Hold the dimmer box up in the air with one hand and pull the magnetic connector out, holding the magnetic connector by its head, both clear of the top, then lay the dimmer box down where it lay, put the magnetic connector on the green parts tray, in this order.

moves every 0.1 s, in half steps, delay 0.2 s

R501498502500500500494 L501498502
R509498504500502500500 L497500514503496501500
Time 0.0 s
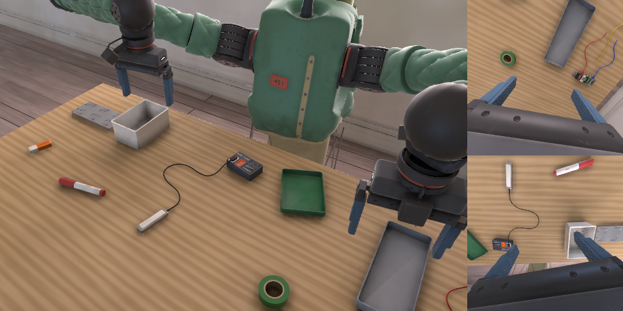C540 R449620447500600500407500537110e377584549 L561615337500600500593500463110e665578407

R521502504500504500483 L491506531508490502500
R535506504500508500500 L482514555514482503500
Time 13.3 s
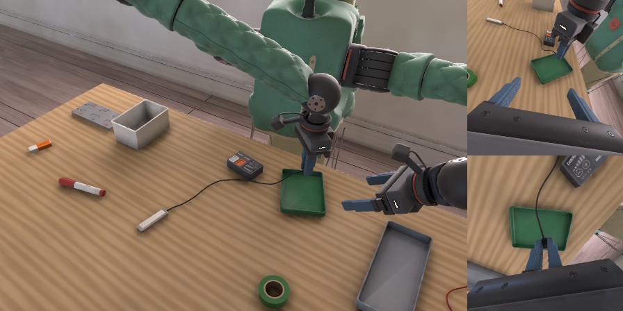C540 R549658421500600501483499598011e444555471 L570641386444564553569500572093e707609424

hold
L499496503500500500500
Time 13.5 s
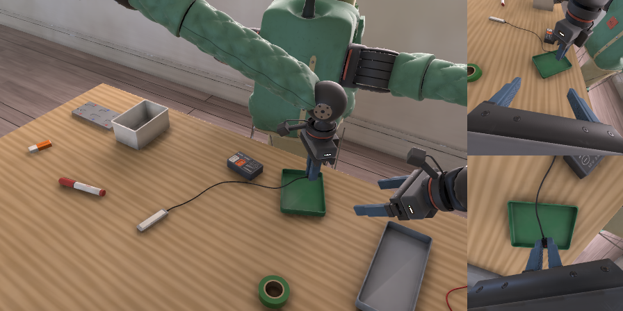C540 R551660420500600501483499598011e445556470 L572640384445564553569500572093e708609424

hold
hold
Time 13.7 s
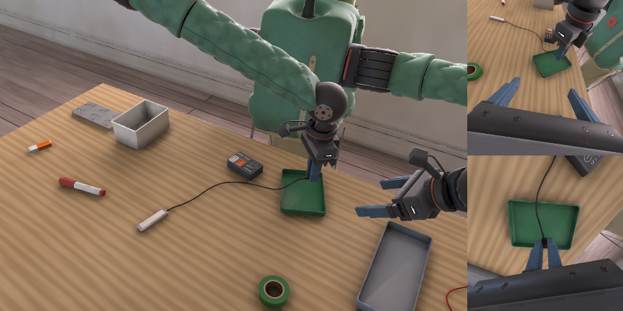C540 R551660420500600500483500598011e445555470 L572640384445564553569500572096e708609424

hold
hold
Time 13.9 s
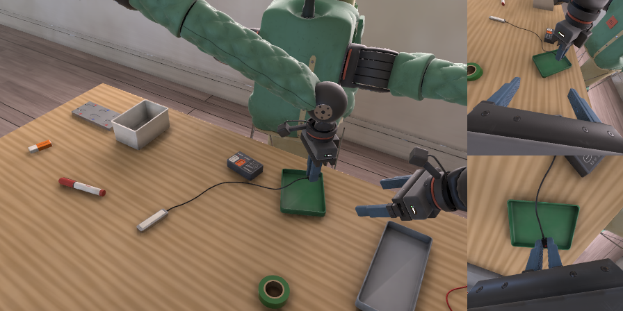C540 R551660420500600500483500598011e445555470 L572640384445564553569500572096e708609424

hold
hold
hold
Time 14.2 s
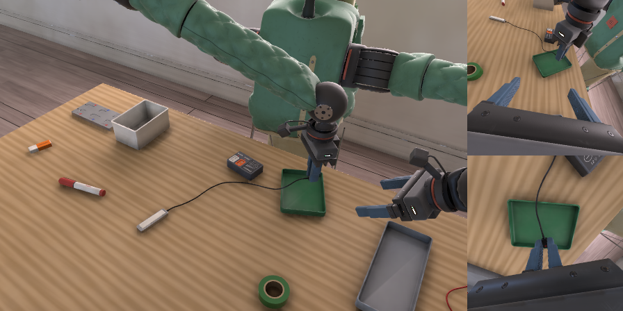C540 R551660420500600500483500598011e445555470 L572640383445564553569500572096e708609424

R497498502 L495496503
hold
hold
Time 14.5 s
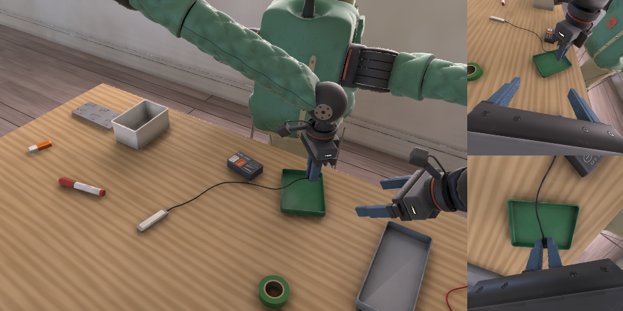C540 R551660420500600500483500598011e445556470 L572640383445564553569500572096e708609424

R499496503
hold
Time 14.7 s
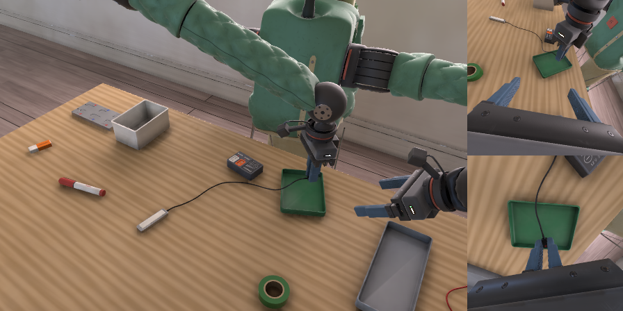C540 R550660420500600500483500598011e445556470 L572640383445564553569500572096e707609424

R499504503
R499516503
R499526503
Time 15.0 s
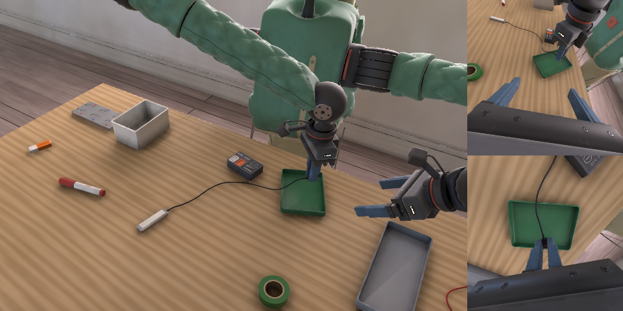C540 R550660420500600500483500598011e445556470 L572640384445564553569500572096e707609424

R499534503e508522479
R499534503e511520479
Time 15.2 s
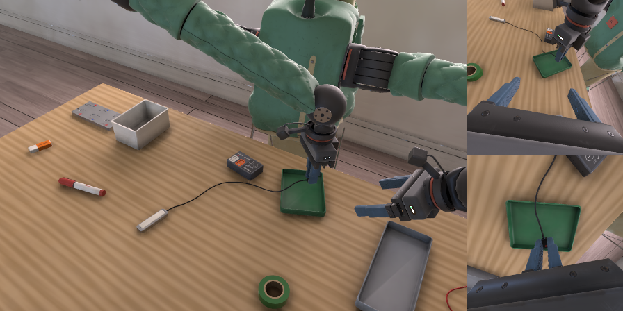C540 R550663420500600500483500598011e445556469 L572640384445564553569500572096e707609424

R499530503e509520480
R498522504e506518482
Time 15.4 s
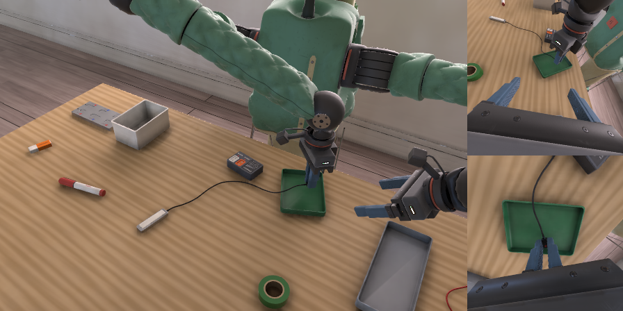C540 R550667420500600500483500598011e445558468 L572640383445564553569500572096e707609424

R498512504
R499504503500500500514
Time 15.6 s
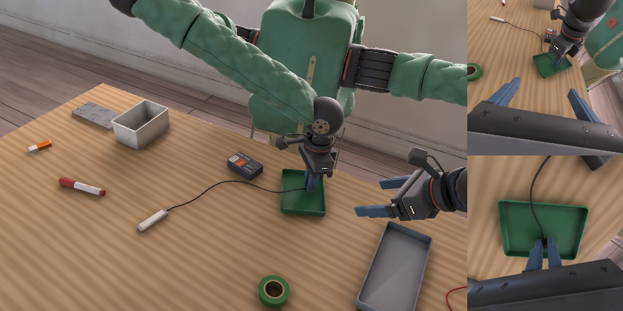C540 R550670420500600500483500598011e446559466 L572640383445564553569500572096e707609424

hold
hold
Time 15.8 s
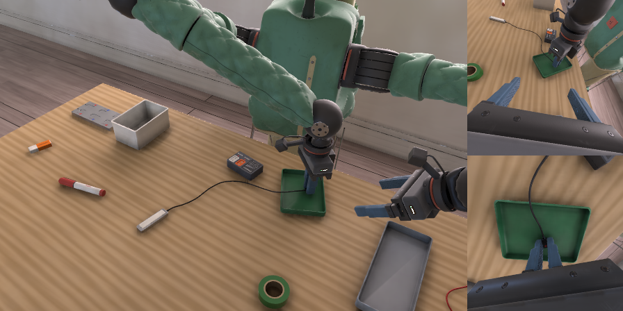C540 R550671420500600500483500598011e446559466 L572640384445564553569500572096e707609424

hold
hold
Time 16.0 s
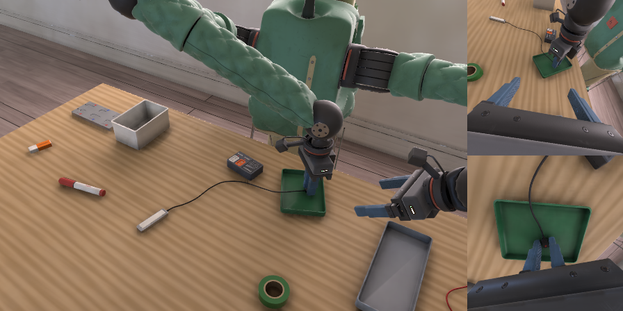C540 R550671420500600500483500598025e447560466 L572640384445564553569500572096e707609424

hold
hold
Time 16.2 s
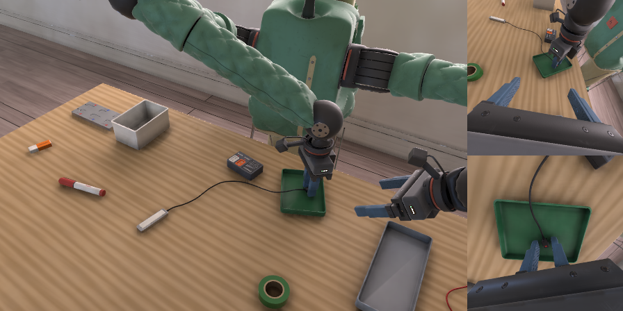C540 R550671420500600500483500598025e447560466 L572640384445564553569500572096e707609424

hold
R498480501499500498503
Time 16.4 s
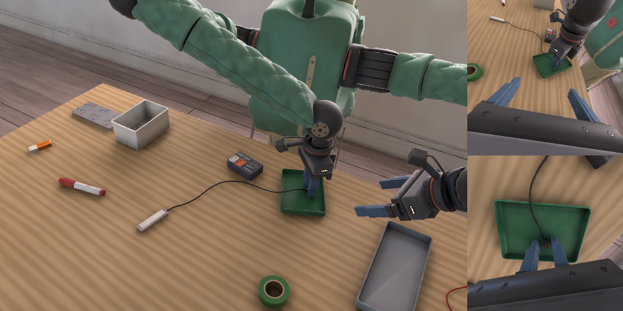C540 R550671420500600500483500598025e447560466 L572640384445564553569500572096e707609424

R497460502499500498509
R491436505
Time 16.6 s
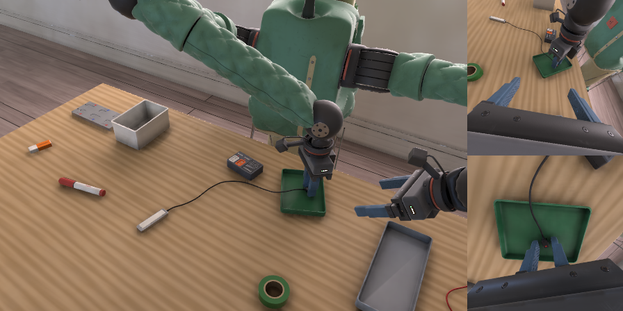C540 R550670420500600500483500598025e446559466 L572640383445564553569500572096e707609424

R486422508500500500522e485480525
R477416509e480476533
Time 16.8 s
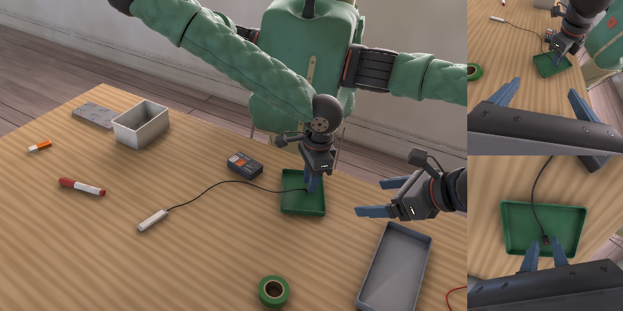C540 R550664420501600500483501598034e444557469 L572640383445564553569500572096e707609424

R468422510500500500517
R461432512
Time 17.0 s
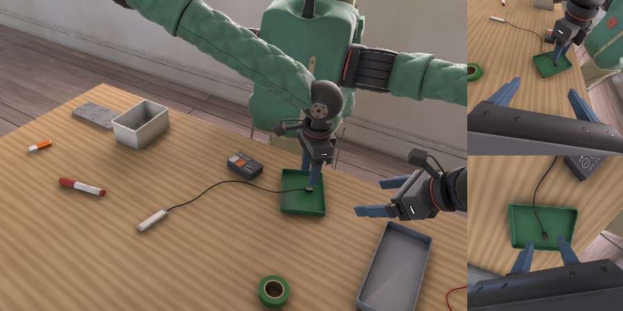C540 R548657421501600500483501598047e443555471 L572640384445564553569500572096e707609424

R456442513500500500506
R465460512
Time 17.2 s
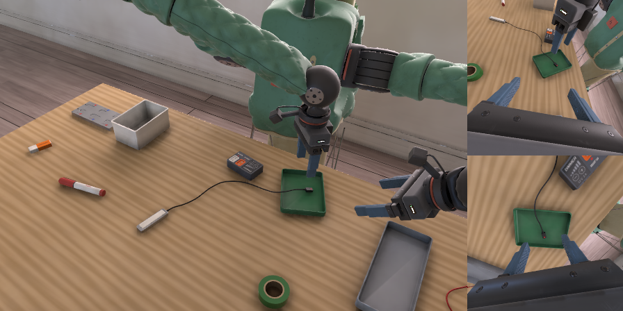C540 R544648422501600499483501598064e437552478 L572640384445564553569500572096e707609424

R477478509
R489490505501500502500
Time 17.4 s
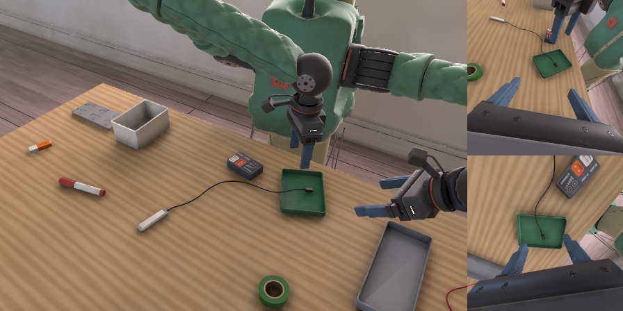C540 R540644423501600499483501598070e435551481 L572640384445564553569500572096e707609424

hold
hold
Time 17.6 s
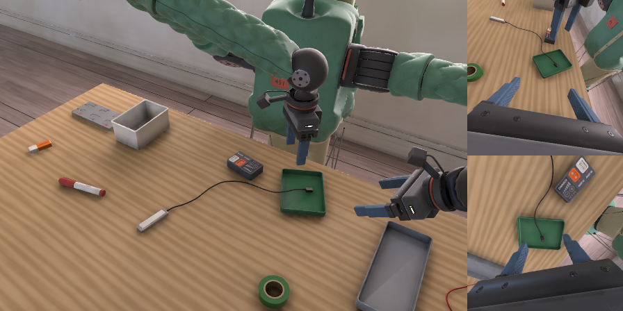C540 R538643423501600500483500598070e432551483 L572640384445564553569500572096e708609424

R499496503
hold
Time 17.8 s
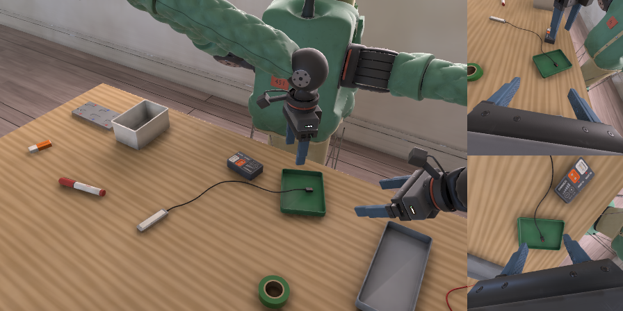C540 R538643423500600500483500598070e432551483 L572640383445564553569500572096e708609424

hold
hold
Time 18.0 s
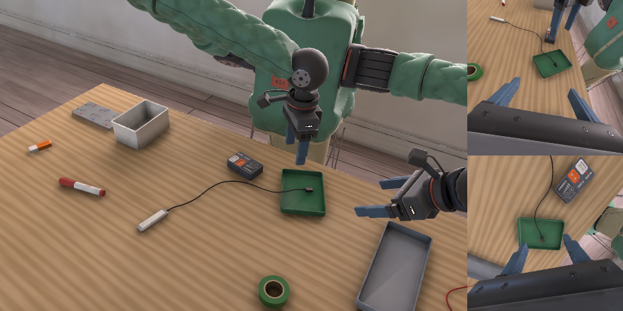C540 R538642423500600500483500598070e432551483 L572640384445564553569500572096e707609424

R499498503
hold
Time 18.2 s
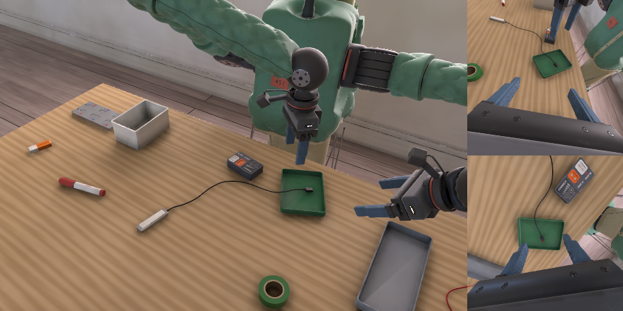C540 R538642423500600500483500598070e432551483 L572640384445564553569500572096e707609424

hold
hold
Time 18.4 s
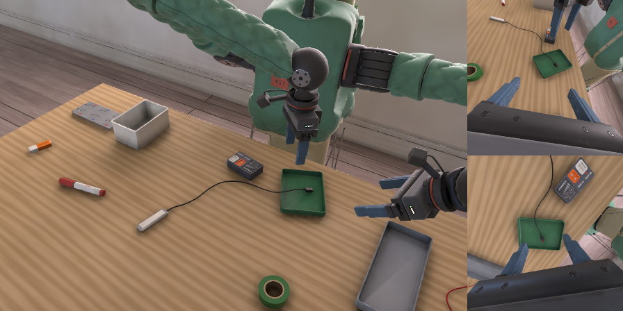C540 R538643423500600500483500598070e432551483 L572640383445564553569500572096e707609424

hold
hold
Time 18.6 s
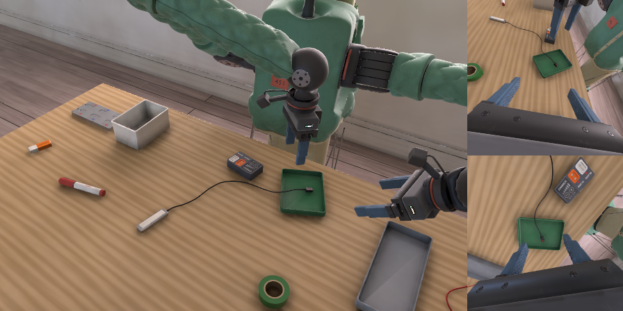C540 R538643423500600500483500598070e432551483 L572640384445564553569500572096e708609424

hold
hold
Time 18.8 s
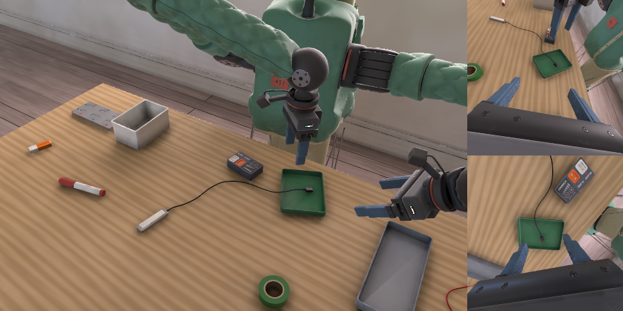C540 R538643423500600500483500598070e432551483 L572640384445564553569500572096e708609424

done
